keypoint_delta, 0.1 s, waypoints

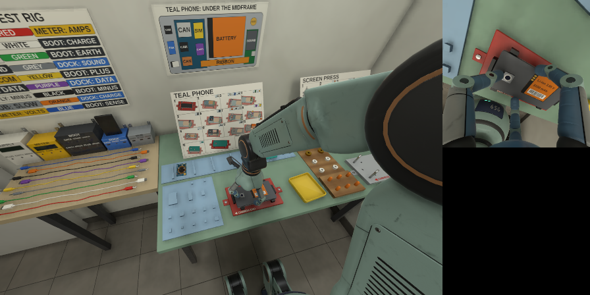R 94 558 305, 1 100 0, 97 -1 24, 66, tips 0 -32 144, 40 20 147, -41 20 147. Base. Head -14 46. Camera 1396, 0 72 70, 100 0 0

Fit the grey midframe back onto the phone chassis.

R497499500510500502492500498t500488503i496501499m507501499 E496501
